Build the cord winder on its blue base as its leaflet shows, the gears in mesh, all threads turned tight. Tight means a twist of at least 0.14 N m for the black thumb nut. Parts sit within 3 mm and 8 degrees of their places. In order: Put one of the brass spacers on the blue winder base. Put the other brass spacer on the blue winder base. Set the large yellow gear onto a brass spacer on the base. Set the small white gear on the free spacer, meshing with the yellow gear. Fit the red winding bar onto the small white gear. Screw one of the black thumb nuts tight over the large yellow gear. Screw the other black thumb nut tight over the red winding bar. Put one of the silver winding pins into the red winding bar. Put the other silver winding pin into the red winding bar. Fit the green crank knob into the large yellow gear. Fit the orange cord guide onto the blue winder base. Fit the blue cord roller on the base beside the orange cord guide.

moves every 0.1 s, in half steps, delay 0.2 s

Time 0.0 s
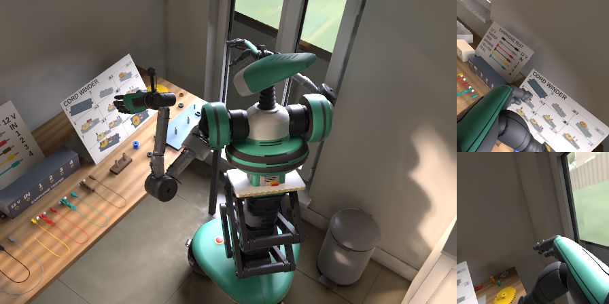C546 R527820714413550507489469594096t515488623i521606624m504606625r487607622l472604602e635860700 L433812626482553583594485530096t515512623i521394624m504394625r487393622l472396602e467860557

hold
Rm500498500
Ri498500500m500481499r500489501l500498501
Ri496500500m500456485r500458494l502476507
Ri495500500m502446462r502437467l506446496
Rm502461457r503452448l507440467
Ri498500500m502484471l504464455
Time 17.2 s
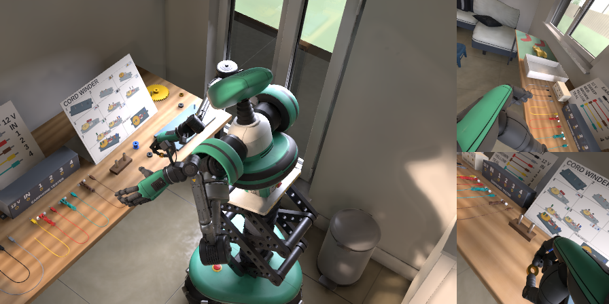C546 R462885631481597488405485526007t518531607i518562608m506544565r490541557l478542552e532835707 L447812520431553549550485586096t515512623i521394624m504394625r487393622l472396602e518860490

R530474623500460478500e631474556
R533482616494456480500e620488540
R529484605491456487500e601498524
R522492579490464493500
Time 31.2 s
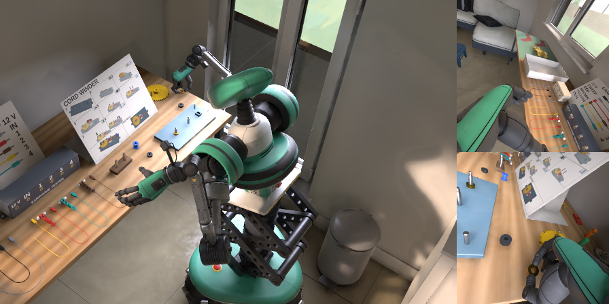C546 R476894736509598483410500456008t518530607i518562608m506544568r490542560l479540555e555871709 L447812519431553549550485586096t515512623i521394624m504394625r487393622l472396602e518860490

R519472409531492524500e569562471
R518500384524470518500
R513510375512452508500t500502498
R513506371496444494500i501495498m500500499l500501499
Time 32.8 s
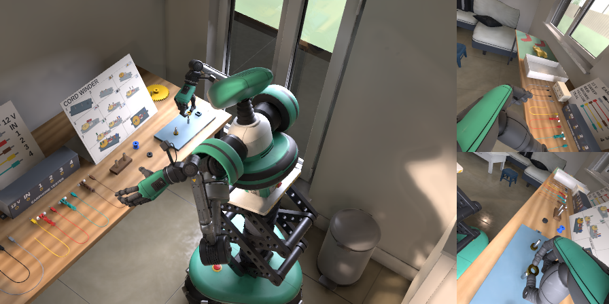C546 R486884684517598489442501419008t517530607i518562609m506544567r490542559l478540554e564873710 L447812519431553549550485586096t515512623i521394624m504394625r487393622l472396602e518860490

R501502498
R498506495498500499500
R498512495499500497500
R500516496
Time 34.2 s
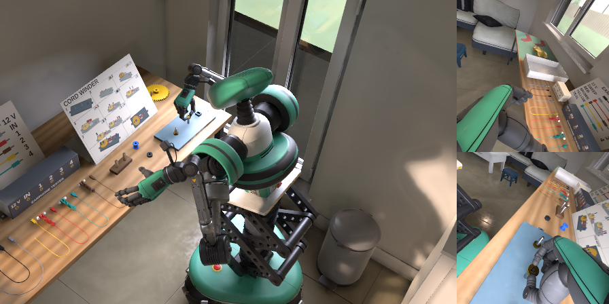C546 R486889683518598489442502419008t517530607i518562609m506544567r490542560l478540554e565875709 L447812519431553549550485586096t515512623i521394624m504394625r487393622l472396602e518860490

R502520501503500499500
R502520501
R500518500t501501499m500500501
R500520500
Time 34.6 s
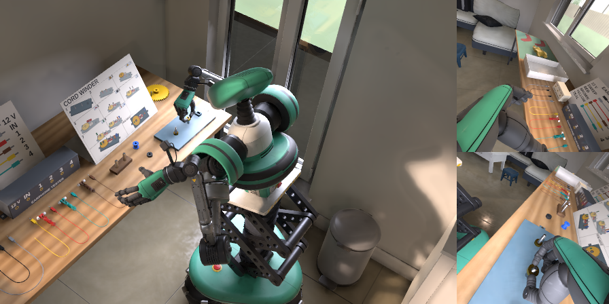C546 R486892683518598490442503419008t516530606i518562609m506544567r490542560l478540554e566876708 L447812519431553549550485586096t515512623i521394624m504394625r487393622l472396602e518860490

R500518500
R502516501
R502512501
hold
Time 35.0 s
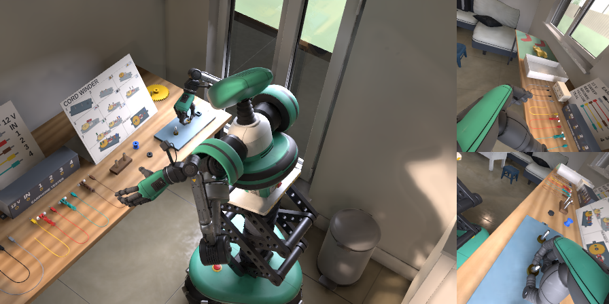C546 R486896683518598490442503419008t517530607i518562609m506544568r490542560l478540554e567877708 L447812519431553549550485586096t515512623i521394624m504394625r487393622l472396602e518860490

hold
hold
Ri500497499
Rt500500499i500499500
Rt500499500i500501500
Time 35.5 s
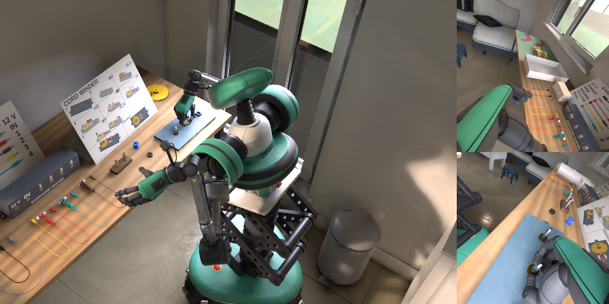C546 R486897683519598490442503419008t517530606i518562609m506544568r490542560l478540554e567877708 L447812519431553549550485586096t515512623i521394624m504394625r487393622l472396602e518860490

Rt500498500i500501500
R500500500t500498500i500502499
Rt500497500i500502499
Rt499494501i499507500m500500501r500500501l500500501
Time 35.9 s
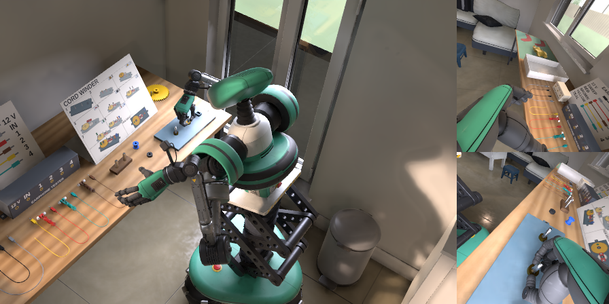C546 R487897683519598490442503419010t517529606i518564609m506544568r490542560l478540554e567877708 L447812519431553549550485586096t515512623i521394624m504394625r487393622l472396602e518860490

Rt499491501i499510500m500499503r500499503l500499502
Rt499494500i499508499m500499505r500498503l501499503
Rr500499503
Rm500500503l500500502
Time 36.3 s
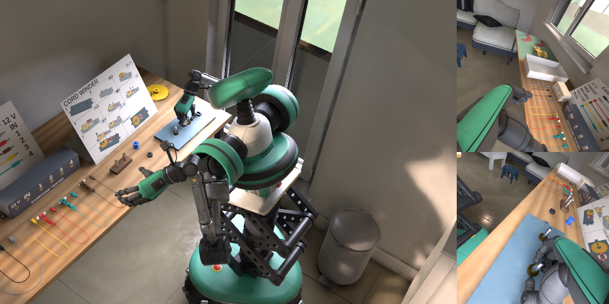C546 R487897683519598490442503419022t516521607i517573608m506544570r490541562l478539556e567877708 L447812519431553549550485586096t515512623i521394624m504394625r487393622l472396602e518860490

Rr500500502l500500502
R500498500r500500502
R500488500
R500478500
R500466500
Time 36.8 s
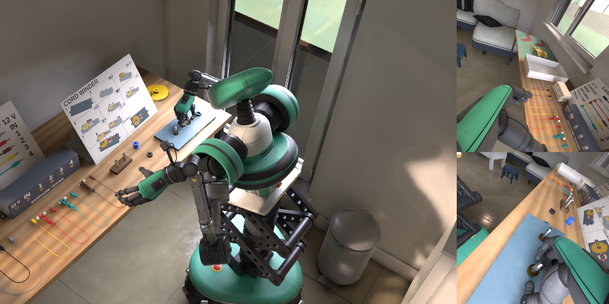C546 R486897683519598490442503419025t516520606i516575607m506543574r490540566l479539559e567877708 L447812519431553549550485586096t515512623i521394624m504394625r487393622l472396602e518860490

R501460498
R501454498
R500454500502500501500
R498448504504502502500
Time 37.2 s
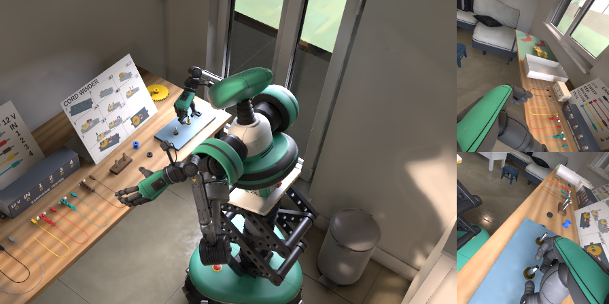C546 R487889683518598490442503419025t516520606i516575607m506543574r490540566l479539559e565875709 L447812519431553549550485586096t515512623i521394624m504394625r487393622l472396602e518860490

R495444511505506507500
R484448528513514519500
R472458544523524531500
R462472561526532539500
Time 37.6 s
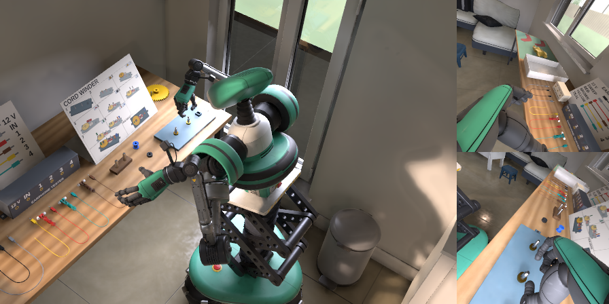C546 R485880685515599493440503420025t516520606i516575607m506543574r490540566l479539559e563871711 L447812519431553549550485586096t515512623i521394624m504394625r487393622l472396602e518860490

R455486571523538540500
R445498587518544537500
R435500598510548534500
R428502608502552523500
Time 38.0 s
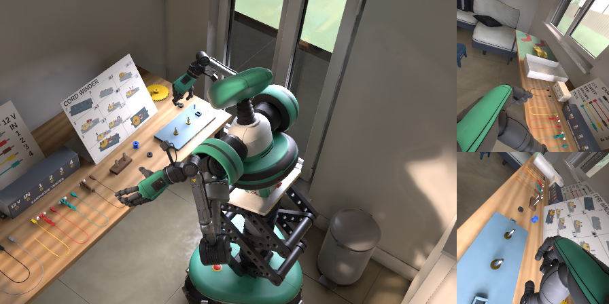C546 R474875700486599509421494439025t516520606i516575607m506543574r490540566l479539559e569871712 L447812519431553549550485586096t515512623i521394624m504394625r487393622l472396602e518860490

R426502608496554513500
R425502604492552503500
R426504598490548493500
R425514595489548481500
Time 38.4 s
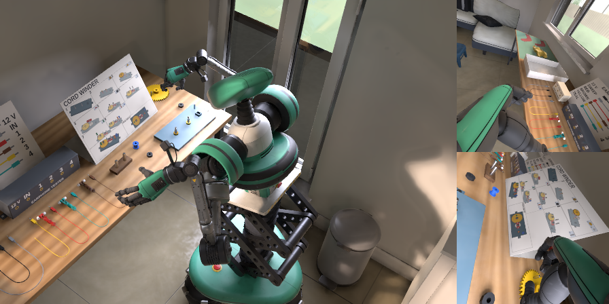C546 R458876721480597514406485471025t516520606i516575607m506543574r490540566l479539559e563871711 L447812519431553549550485586096t515512623i521394624m504394625r487393622l472396602e518860490

R429530588489546477500
R449552564493534479500
R471566537497520488500
R489560514501510494500
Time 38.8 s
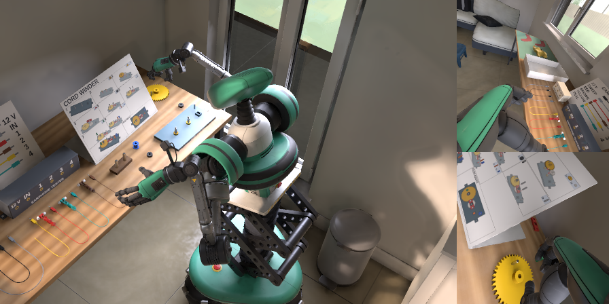C546 R446879736496599511400496499025t516520606i516575607m506543574r490540566l479539559e544863709 L447812519431553549550485586096t515512623i521394624m504394625r487393622l472396602e518860490

R498542504501504498500
R501520498
hold
R500502500
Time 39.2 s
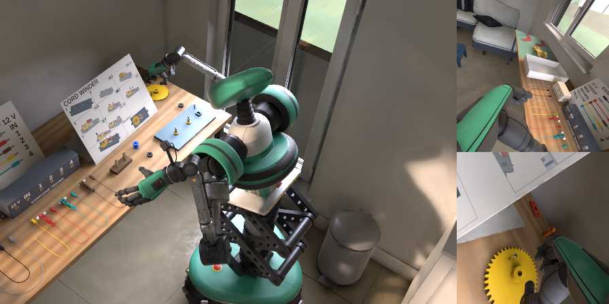C546 R444890739501599511400500505025t516520606i516575607m506543574r490540566l479539559e543864707 L447812519431553549550485586096t515512623i521394624m504394625r487393622l472396602e518860490

hold
R500500500
R501504498
R503514495
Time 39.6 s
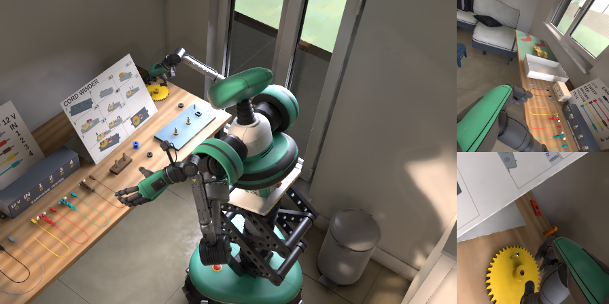C546 R444890739501599511400500505025t516520606i516575607m506543574r490540566l479539559e543864707 L447812519431553549550485586096t515512623i521394624m504394625r487393622l472396602e518860490

R505526494
R504530495
R503530499
R500526500
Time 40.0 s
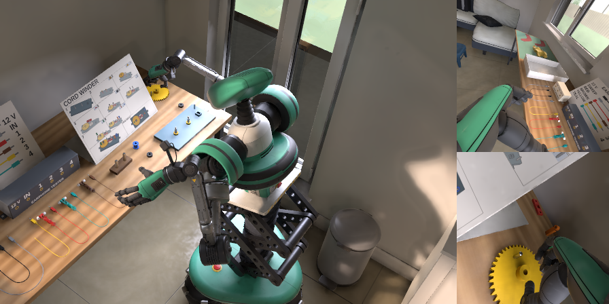C546 R445893738501599511400500505025t516520606i516575607m506543574r490540566l479539559e545867707 L447812519431553549550485586096t515512623i521394624m504394625r487393622l472396602e518860490

R501520498
R501510498
hold
hold
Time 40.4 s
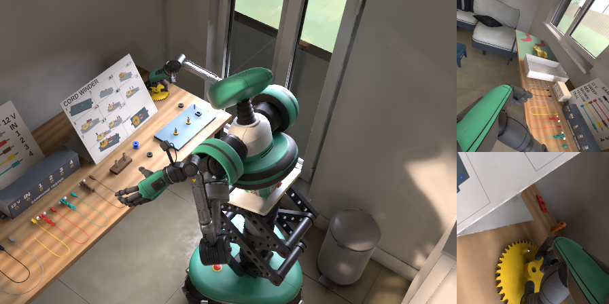C546 R445898738501599511400500505025t516520606i516575607m506543574r490540566l479539559e545868706 L447812519431553549550485586096t515512623i521394624m504394625r487393622l472396602e518860490

hold
hold
R498498499
hold
R500498500
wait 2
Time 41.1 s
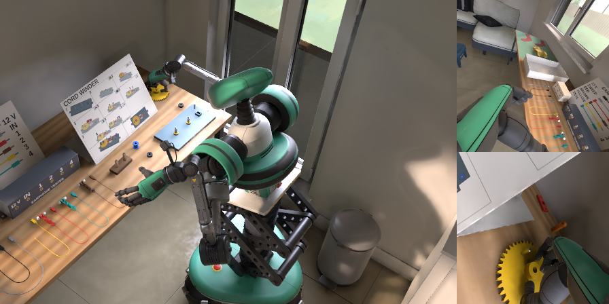C546 R445898738501599511400500505025t516520606i516575607m506543574r490540566l479539559e545868706 L447812519431553549550485586096t515512623i521394624m504394625r487393622l472396602e518860490

Rt501504500i501495500
hold
Ri500495500
Ri500495500
Rt500502500i500495500
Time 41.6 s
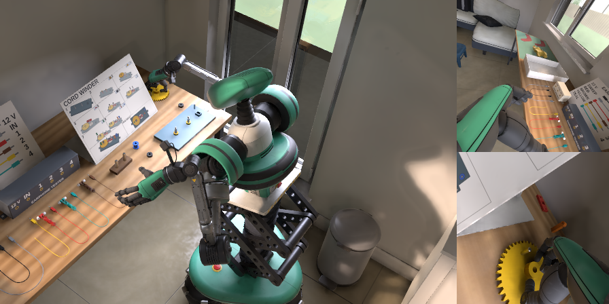C546 R445898738501599511400500505019t517523606i517570607m506543574r490540566l479539559e545868706 L447812519431553549550485586096t515512623i521394624m504394625r487393622l472396602e518860490

Rt500503500i500495500
Rt500503500i500495500
Rt500504500i500501500
Rt500502499i500497499
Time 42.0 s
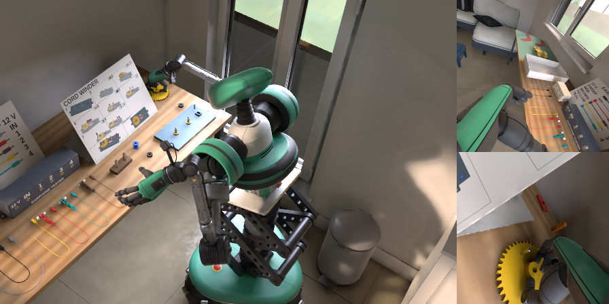C546 R445898738501599511400500505013t517526607i517565608m506543574r490540566l479539559e545868706 L447812519431553549550485586096t515512623i521394624m504394625r487393622l472396602e518860490

Rt500505498i501494497m500500497r500500497l500500498
Rt501507497i502490496l501500497
Rm500500497r500500497
Rt501509497i502489496m500500497r500500497l501501497
Rm500500497r500500497
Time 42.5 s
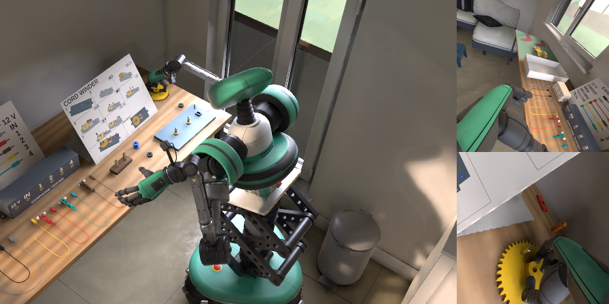C546 R445898738501599511400500505011t517527606i518564608m506543570r490540562l479539556e545868706 L447812519431553549550485586096t515512623i521394624m504394625r487393622l472396602e518860490

Rm500500497r500500497l500500498
Rt501509496m500500497r500500497l500500498
hold
Rm500500497r499501498l500501498
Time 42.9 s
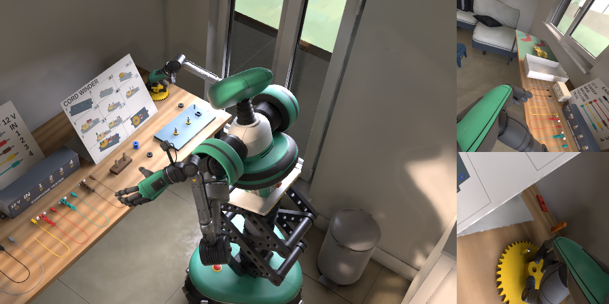C546 R445898738501599511400500505011t517528607i518564608m506543566r491540558l479540553e545868706 L447812519431553549550485586096t515512623i521394624m504394625r487393622l472396602e518860490

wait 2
Rm500501499r500501499l500501499
hold
R500502500
Rm500501499r500502499
hold
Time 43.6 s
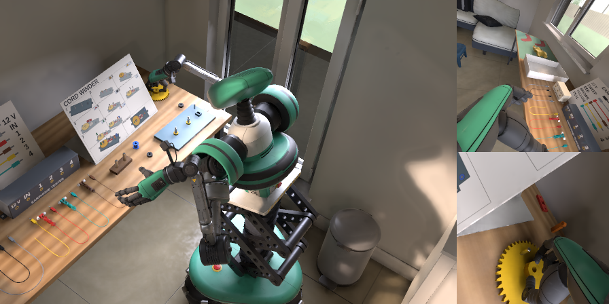C546 R445898738501599511400500505012t517528607i518564608m506545563r490543556l478542551e545868706 L447812519431553549550485586096t515512623i521394624m504394625r487393622l472396602e518860490

hold
R500494500
R500486500
R500476500
R500470500
R501464498
R501458498502502501500
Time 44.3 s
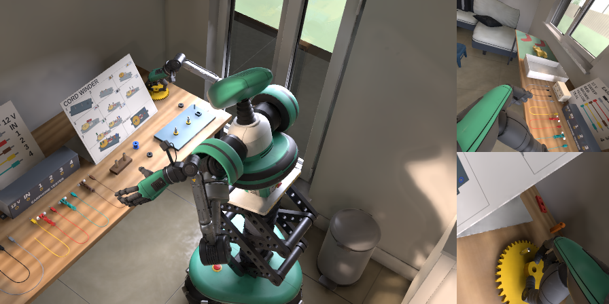C546 R445895738501599511400500505012t517528607i518564608m506545562r490543556l478542551e545867706 L447812519431553549550485586096t515512623i521394624m504394625r487393622l472396602e518860490

R506444496503506504500
R514428489503512508500
R532414475503522517500
R546414460503530526500
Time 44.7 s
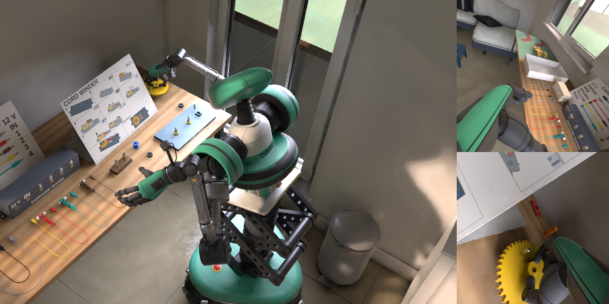C546 R445886738499599512400498508012t517528607i518564608m506545562r490543556l478542551e546865708 L447812520431553549550485586096t515512623i521394624m504394625r487393622l472396602e518860490

R558428444500534531500
R562444430499530535500e584538501
R560462411500514531500e584536496
R551472394504494524500
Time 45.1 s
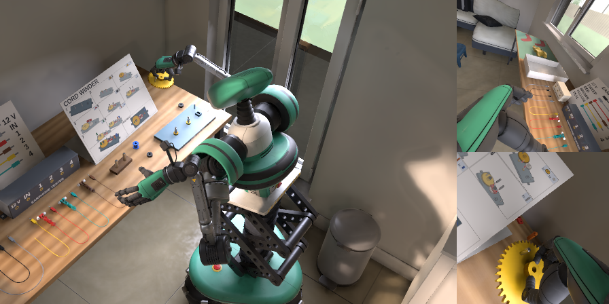C546 R454871729484597515406480527012t517528607i518564608m506545562r490543556l478542551e560871710 L447812519431553549550485586096t515512623i521394624m504394625r487393622l472396602e518860490

R535484381508472511500
R519494378512456497500
R509506376512452484500
R507516375509456476500
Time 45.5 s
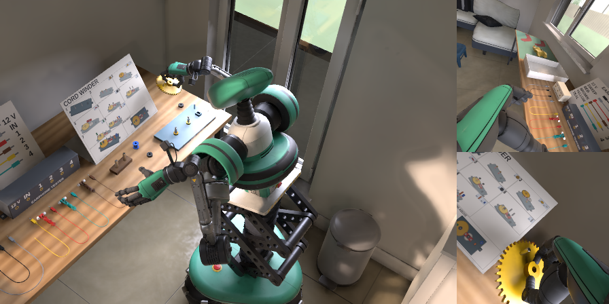C546 R463866705469594516407466515012t517528607i518564608m506545562r490543556l478542551e570875709 L447812519431553549550485586096t515512623i521394624m504394625r487393622l472396602e518860490

R513528375502472472500
R521536379497488470500
R523540391493506468500
R524540409492516470500
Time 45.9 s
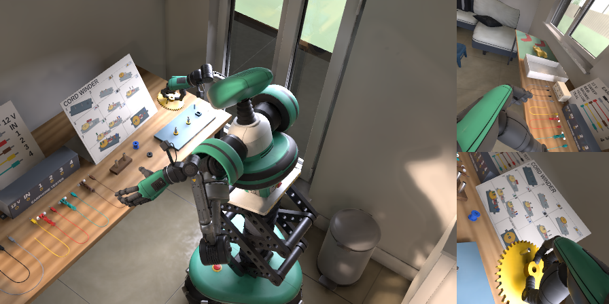C546 R467870684480597515402481494012t517528607i518564608m506545562r490543556l478542551e562876708 L447812519431553549550485586096t515512623i521394624m504394625r487393622l472396602e518860490

R519536434493518477500
R513532460494512484500
R506526483497506492500
R503524495
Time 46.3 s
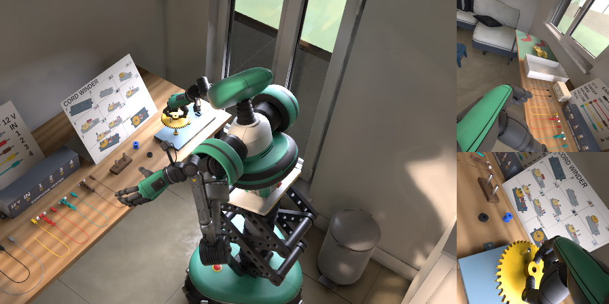C546 R473878667499599513400498505012t517528607i518564608m506545562r490543556l478542551e553878703 L447812519431553549550485586096t515512623i521394624m504394625r487393622l472396602e518860490

hold
R500504500
hold
hold
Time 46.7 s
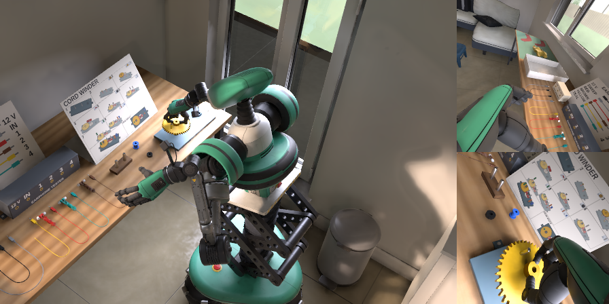C546 R473882666502599512400501506012t517528607i518564608m506545562r490543556l478542551e554879703 L447812519431553549550485586096t515512623i521394624m504394625r487393622l472396602e518860490

R500504500500502500500
R498510499501506498500
R497514501
R497514501501504498500
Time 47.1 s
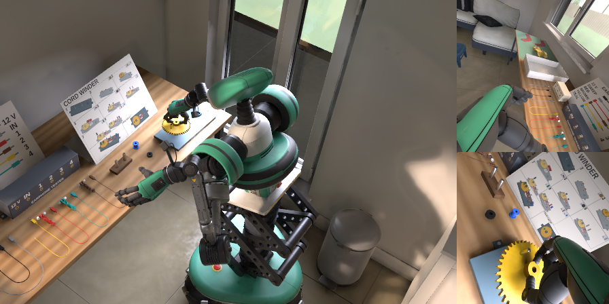C546 R473884666503599513400501508012t517528607i518564608m506545562r490543556l478542551e554879702 L447812519431553549550485586096t515512623i521394624m504394625r487393622l472396602e518860490

R500512500
R501510498
R503506499
hold
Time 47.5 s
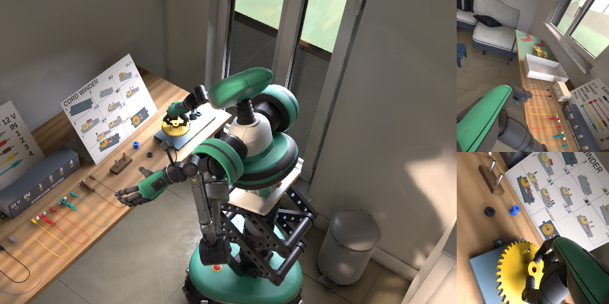C546 R473886666503599513400502510012t517528607i518564608m506545562r490543556l478542551e554880702 L447812519431553549550485586096t515512623i521394624m504394625r487393622l472396602e518860490

R500500500
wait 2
R500504500
R500510500
R500516500
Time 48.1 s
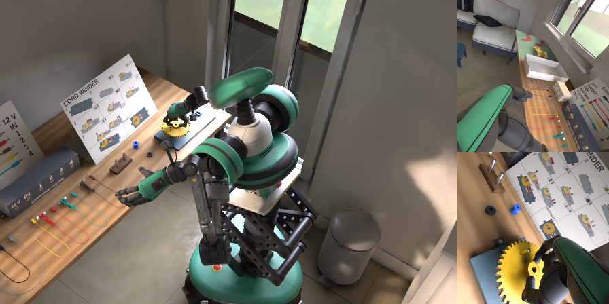C546 R473887666503599513400502510012t517528607i518564608m506545562r490543556l478542551e555880702 L447812519431553549550485586096t515512623i521394624m504394625r487393622l472396602e518860490

R500518500
R500518500499500502500
R502518501
R502514501
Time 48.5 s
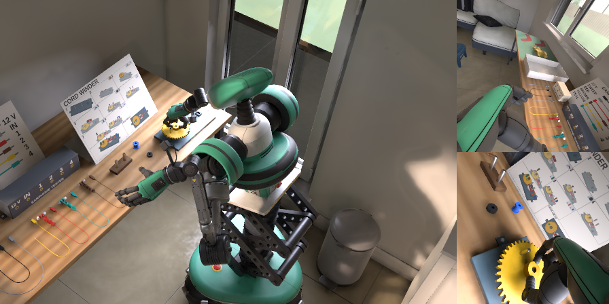C546 R473890666503599513400502509012t517528607i518564608m506545562r490543556l478542551e557881702 L447812519431553549550485586096t515512623i521394624m504394625r487393622l472396602e518860490

R500510500
R500506500
hold
hold
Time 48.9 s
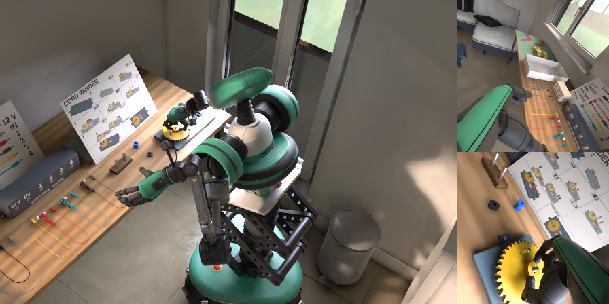C546 R473893666502599512400501509012t517528607i518564608m506545562r490543556l478542551e559882701 L447812519431553549550485586096t515512623i521394624m504394625r487393622l472396602e518860490

Rt501507497i501492497
Rt500502499i500497499
Rt500499500i500501500
Rt500498500i500501500
